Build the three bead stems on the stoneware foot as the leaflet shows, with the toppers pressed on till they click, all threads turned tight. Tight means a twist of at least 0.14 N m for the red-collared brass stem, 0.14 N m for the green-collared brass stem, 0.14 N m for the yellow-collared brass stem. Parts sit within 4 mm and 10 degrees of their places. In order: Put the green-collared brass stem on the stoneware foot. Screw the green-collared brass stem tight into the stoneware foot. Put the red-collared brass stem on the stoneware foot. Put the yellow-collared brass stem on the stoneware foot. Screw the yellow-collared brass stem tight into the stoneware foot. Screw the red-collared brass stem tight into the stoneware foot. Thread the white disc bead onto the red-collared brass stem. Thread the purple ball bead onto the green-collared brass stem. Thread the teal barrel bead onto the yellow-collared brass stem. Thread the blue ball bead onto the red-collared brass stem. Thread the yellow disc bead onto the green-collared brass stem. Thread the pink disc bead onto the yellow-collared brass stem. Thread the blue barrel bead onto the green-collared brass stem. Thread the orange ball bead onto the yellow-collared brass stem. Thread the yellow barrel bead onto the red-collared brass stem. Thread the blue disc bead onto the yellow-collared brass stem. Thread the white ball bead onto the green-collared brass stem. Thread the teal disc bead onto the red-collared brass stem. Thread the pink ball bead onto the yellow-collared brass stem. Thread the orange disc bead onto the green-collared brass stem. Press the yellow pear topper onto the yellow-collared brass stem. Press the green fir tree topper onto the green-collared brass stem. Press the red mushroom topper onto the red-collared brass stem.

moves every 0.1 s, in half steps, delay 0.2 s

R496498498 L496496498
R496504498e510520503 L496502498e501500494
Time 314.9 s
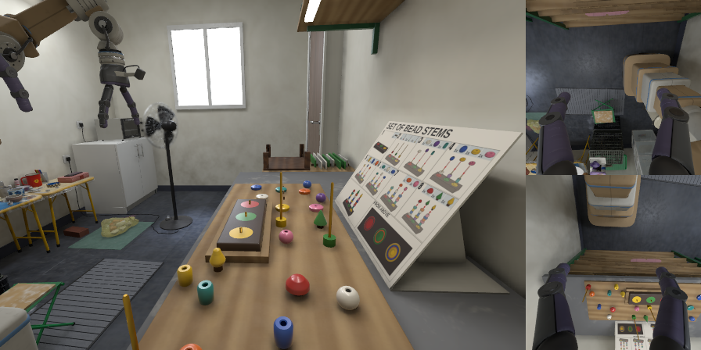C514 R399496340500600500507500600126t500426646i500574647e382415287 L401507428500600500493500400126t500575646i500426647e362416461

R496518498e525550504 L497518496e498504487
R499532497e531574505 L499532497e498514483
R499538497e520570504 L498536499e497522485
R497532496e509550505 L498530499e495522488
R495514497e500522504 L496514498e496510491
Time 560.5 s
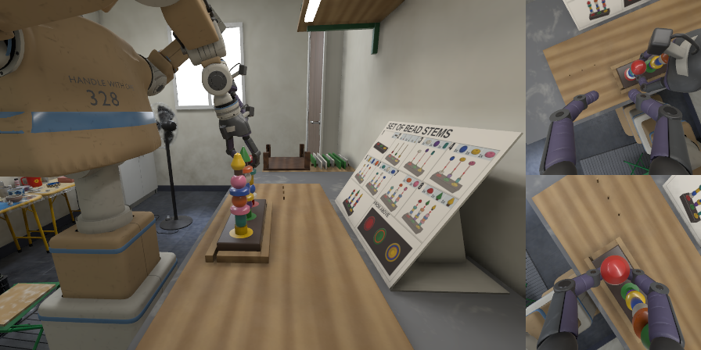C514 R490537414524592532578501438011t500486643i500514642e466451343 L484509436536592484460500408044t500531646i500470647e454425497

hold
R497524496
hold
hold
hold
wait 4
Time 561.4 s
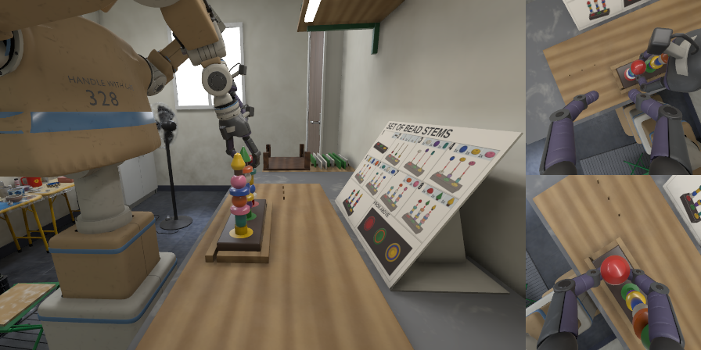C514 R490537414524591532579501438011t500486642i500514642e466452342 L484509436536592484460500408044t500531646i500470647e454425497

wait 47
R496522498
R496518498t500521490i500468484
R497512496t500519492i500471487
R496506498t500517493i500473488
R496502498t500512495i500480492
R496502498t500505498i500493498
Rt500499500i500501500
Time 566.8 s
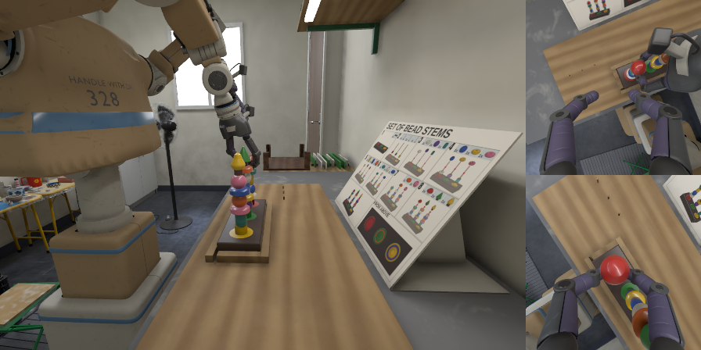C514 R491537414524592532578501438011t500486643i500514643e466451342 L484509436536592484460500408044t500531646i500470647e454425497

Rt500497500i500503500
Rt500496500i500504501
Rt500486501i500515503
R496500498t500485502i500519504
Rt500489502i500522505
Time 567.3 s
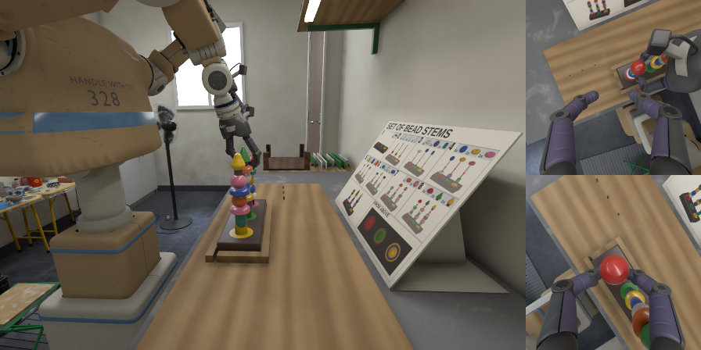C514 R491537414524592531579500438018t500481643i500516642e465451343 L484509436536592484460500408044t500531646i500470647e454425497

Ri500521504
Rt500499501i500506501
Ri500497500
R496492498i500493500
R496488498
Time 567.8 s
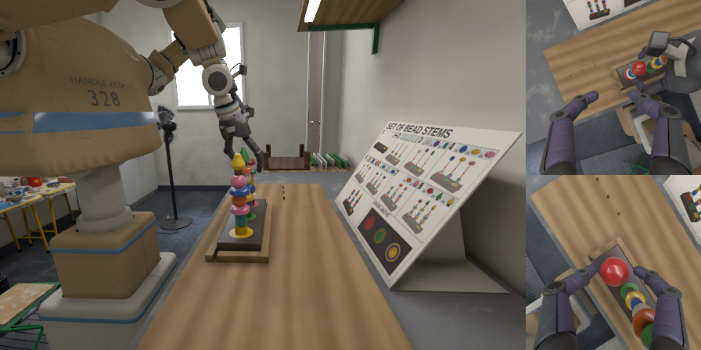C514 R491538414524592531579500438054t500468646i500539647e465451343 L484509436536592484460500408044t500531646i500470647e454425497

R499480497
R499472497
R498466499
R496464498t500501500i500499500
R496468498t500506499i500491498
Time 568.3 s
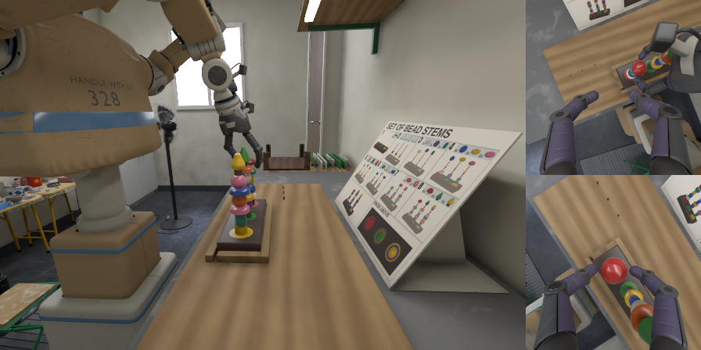C514 R491533414524592531579500438048t500468646i500532647e464448343 L484509436536592484460500408044t500531646i500470647e454425497

R497472496t500503500i500496500
R497482496t500507499i500489498
R497488496t500500501i500501501
R499492497
hold
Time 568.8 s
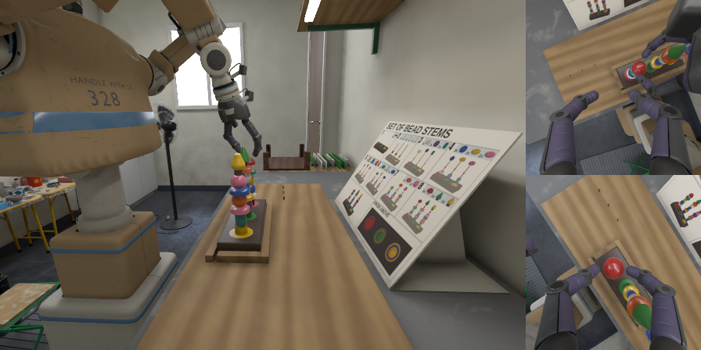C514 R490527414524592531579500438037t500472646i500526646e463445342 L484509436536592484460500408044t500531646i500470647e454425497

Rt500499500i500502500
R496498498t500507500i500493500
Rt500503499i500496499
Rt500509497i500487496
Rt500505500i500495500
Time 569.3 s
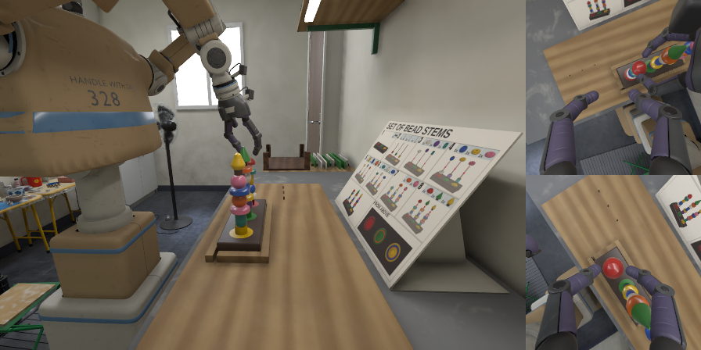C514 R491526414524592531579500438033t500475646i500525647e463444342 L484509436536592484460500408044t500531646i500470647e454425497

Rt500503501
Rt500502502i500499502
Rt500503499i500496499
Rt500511496i500484494
Rt500505498i500494498
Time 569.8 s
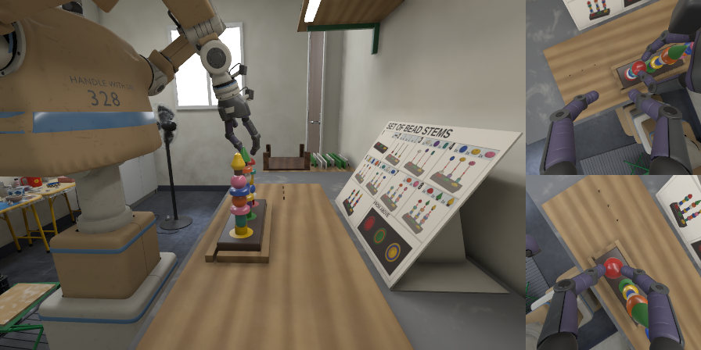C514 R491526414524592531579500438020t500481646i500518647e463444342 L484509436536592484460500408044t500531646i500470647e454425497

Rt500509497i500488495
Rt500495503i500508504
hold
Ri500509504
hold
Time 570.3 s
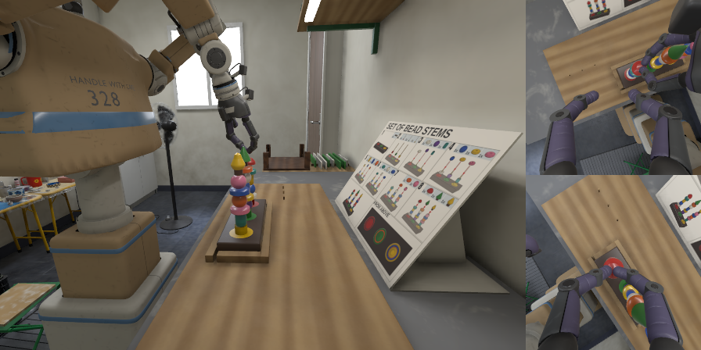C514 R491526414524592531579500438005t500488645i500510644e463444342 L484509436536592484460500408044t500531646i500470647e454425497

R499504497
R501510498
R501510498
R499510497
R496510498
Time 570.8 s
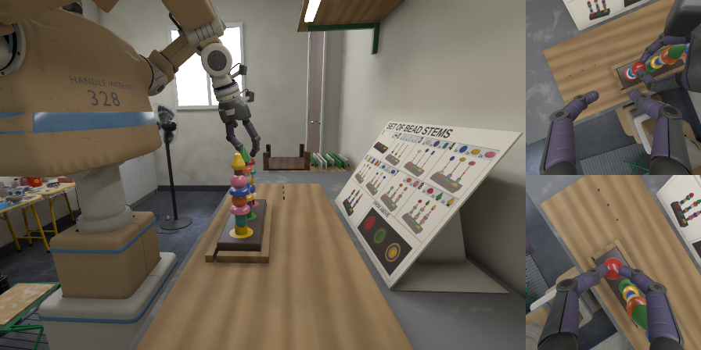C514 R491528414524592531579500438015t500484646i500516647e464445342 L484509436536592484460500408044t500531646i500470647e454425497

R496510498
R496510498
R496512498
R497512496
R497510496
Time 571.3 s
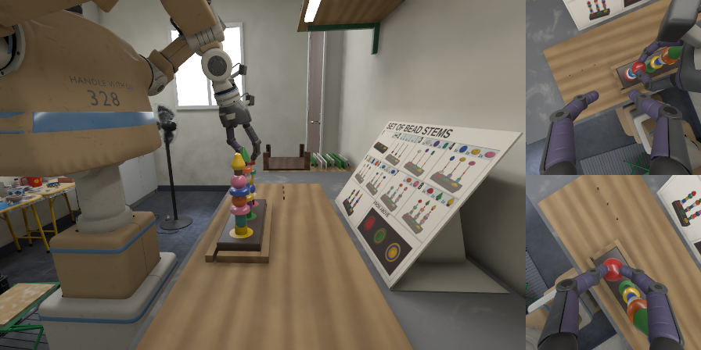C514 R491530414525592531578500438017t500484646i500517647e464447342 L484509436536592484460500408044t500531646i500470647e454425497

Ri500497499
hold
Ri500496499
R497512496
R497514496t500503499i500494498
R497516496t500506498i500491497
R497516496
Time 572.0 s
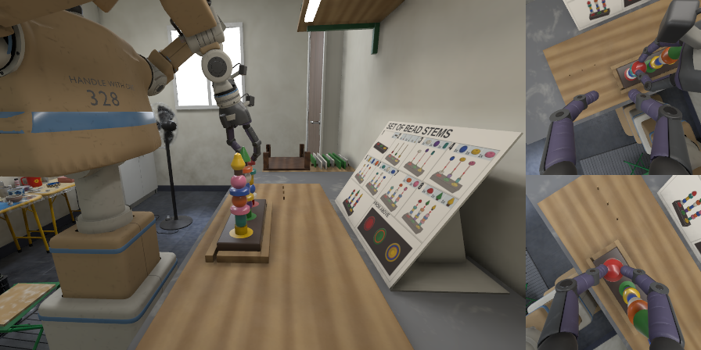C514 R491531414525592531578500438018t500483646i500518647e464447342 L484509436536592484460500408044t500531646i500470647e454425497

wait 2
R497506496t500504499i500491498
R497496496t500499500i500497499
R497482496t500490501i500507500
R497466494t500492501i500506500
R495452484t500487501i500513501
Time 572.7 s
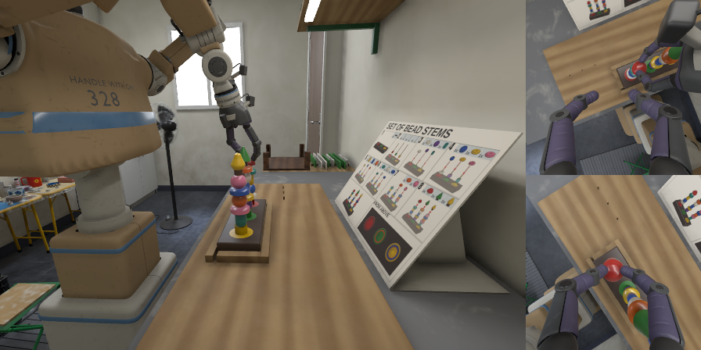C514 R491530414524592531579500438017t500483645i500517646e464447342 L484509436536592484460499408044t500531646i500470647e454425497

R493446469500504500500t500492500
R490442441500512500500
R488440415500520500500
R485444395500526500500i500501500
R483454387499532502500
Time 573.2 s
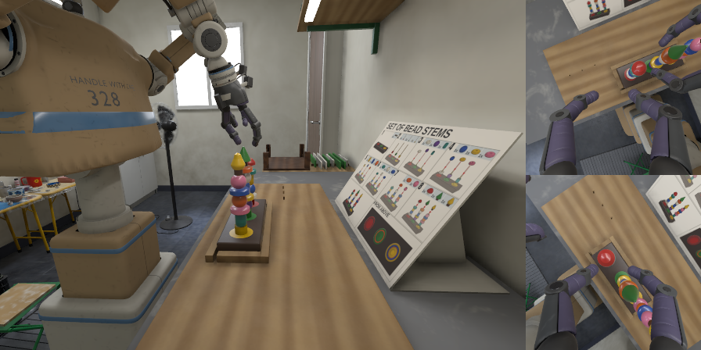C514 R490518405526592530575500434044t500469646i500530647e462440335 L484509436536592484460499408044t500531646i500470647e454425497

R484462381499536502500
R484470381499536502500e462476412
R485478379499536502500
R484486383499536502500
R484494392499532502500
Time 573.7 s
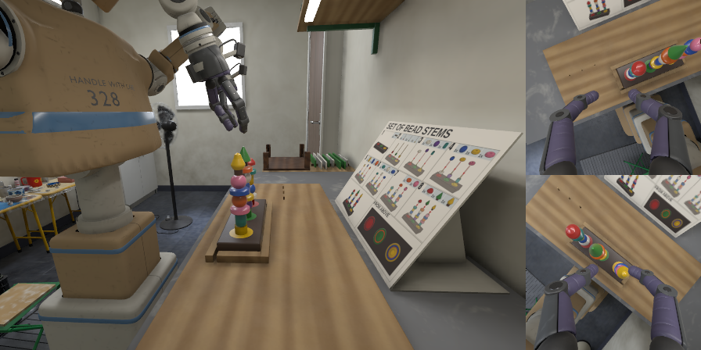C514 R487508376534592521553500415045t500469646i500530647e454432312 L484509436536592484460500408044t500531646i500470647e454425497

R487500405497526501500
R489506422497520501500
R490508441498512499500e473504461
R493508458500508500500e474496473
R494506472499506502500e482496486
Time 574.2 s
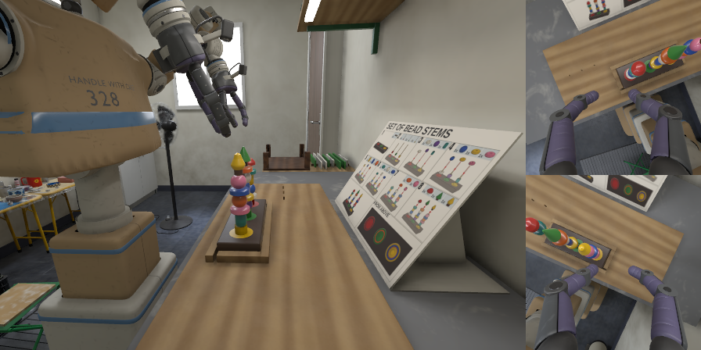C514 R484508351537592513531501405045t500469646i500530647e445433293 L484509436536592484460500408044t500531646i500470647e454425497

R496504486
hold
hold
hold
hold
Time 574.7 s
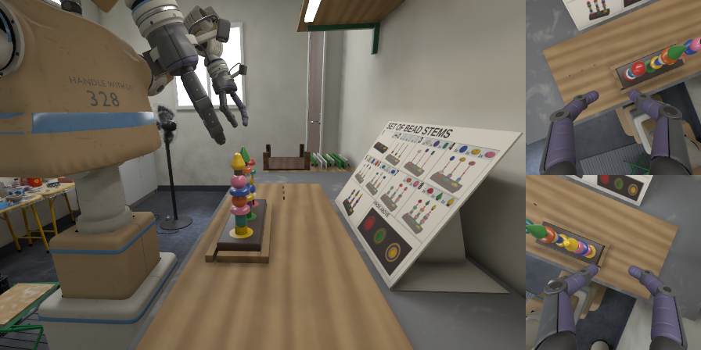C514 R484509345537592511528500404045t500469646i500530647e441432288 L484509436536592484460500408044t500531646i500470647e454425497

hold
R498496504
hold
hold
R497498501
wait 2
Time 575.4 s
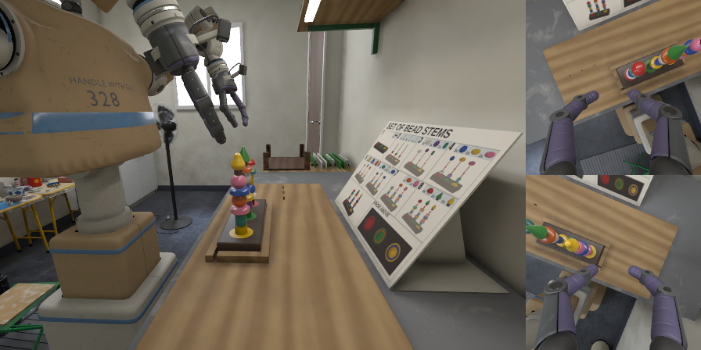C514 R484509346537592511528500404045t500469646i500530647e441432289 L484509436536592484460500408044t500531646i500470647e454425497

hold
hold
hold
hold
hold
